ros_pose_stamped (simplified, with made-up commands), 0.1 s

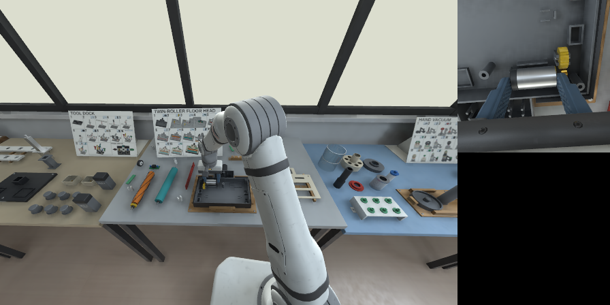R 490 307 52, 0 0 -100, -10 99 0, 57. Base. Camera 7 160 678, 74 9 -66, 12 -99 0
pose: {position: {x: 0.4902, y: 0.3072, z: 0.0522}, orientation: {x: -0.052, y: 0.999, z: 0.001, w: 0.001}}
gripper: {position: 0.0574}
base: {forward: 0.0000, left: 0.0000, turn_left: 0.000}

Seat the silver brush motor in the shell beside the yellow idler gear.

pose: {position: {x: 0.4903, y: 0.3073, z: 0.0469}, orientation: {x: -0.052, y: 0.999, z: 0.002, w: 0.002}}
gripper: {position: 0.0515}
